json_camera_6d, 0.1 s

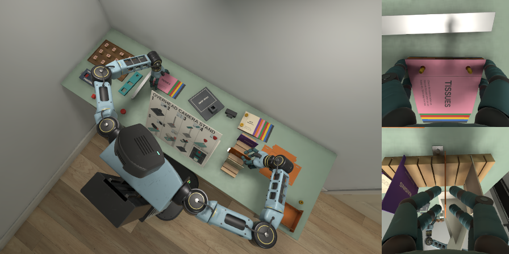R 294 159 1135, -48 -2 88, -54 79 -28, 12, tips 19 -14 131, 19 14 131, -19 14 131, -19 -15 131. L -200 -309 1398, 1 29 96, 55 -80 24, 112, tips 19 69 130, 19 -68 129, -19 -68 129, -19 69 129. Base. Camera 2009, -2 -30 -95
{"right": {"position": [0.294, 0.159, 1.135], "rotation": [0.686, 0.612, 0.395, -0.545, 0.791, -0.280], "gripper": 0.012, "thumb": [0.019, -0.014, 0.131], "index": [0.019, 0.014, 0.131], "middle": [-0.019, 0.014, 0.131], "ring": [-0.019, -0.015, 0.131]}, "left": {"position": [-0.200, -0.309, 1.398], "rotation": [-0.835, -0.526, 0.163, 0.551, -0.800, 0.237], "gripper": 0.112, "thumb": [0.019, 0.069, 0.130], "index": [0.019, -0.068, 0.129], "middle": [-0.019, -0.068, 0.129], "ring": [-0.019, 0.069, 0.129]}, "base": [0.000, 0.000, 0.000]}

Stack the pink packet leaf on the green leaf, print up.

{"right": {"position": [0.295, 0.159, 1.136], "rotation": [0.686, 0.612, 0.394, -0.545, 0.791, -0.280], "gripper": 0.005, "thumb": [0.019, -0.009, 0.131], "index": [0.019, 0.009, 0.131], "middle": [-0.019, 0.009, 0.131], "ring": [-0.019, -0.011, 0.131]}, "left": {"position": [-0.201, -0.309, 1.400], "rotation": [-0.835, -0.526, 0.163, 0.551, -0.800, 0.238], "gripper": 0.105, "thumb": [0.019, 0.066, 0.131], "index": [0.019, -0.064, 0.131], "middle": [-0.019, -0.063, 0.131], "ring": [-0.019, 0.065, 0.131]}, "base": [0.000, 0.000, 0.000]}
